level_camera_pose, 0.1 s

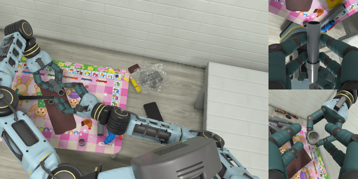R -144 979 524, -86 13 49, 33 -59 74, 37, tips 19 -27 131, 19 27 131, -19 27 131, -19 -26 131. L -186 1026 585, 48 78 -41, 77 -15 61, 14, tips 19 16 131, 19 -15 130, -19 -15 131, -19 15 131. Camera 1488, 9 87 49, 99 -10 0
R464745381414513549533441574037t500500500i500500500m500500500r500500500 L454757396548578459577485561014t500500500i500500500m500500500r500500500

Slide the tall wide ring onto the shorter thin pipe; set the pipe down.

R470746376414517548532445577037m500500499 L454756396548578459578485561000t500482493i500531481m500532481r500470482
